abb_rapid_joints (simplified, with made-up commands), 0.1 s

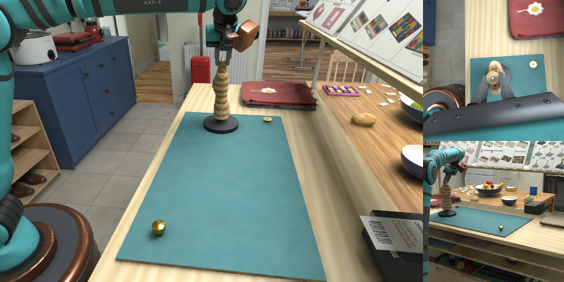R joints -13 16 73 28 85 102, 798 272 253, 0 47 -88, 100 0 0, 24. Camera 717 -580 461, 5 85 -52, 100 -5 0
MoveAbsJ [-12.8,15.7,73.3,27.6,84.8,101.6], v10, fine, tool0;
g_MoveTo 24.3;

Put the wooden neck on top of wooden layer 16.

MoveAbsJ [-12.7,15.7,73.6,27.7,84.3,101.2], v20, fine, tool0;
g_MoveTo 35.3;
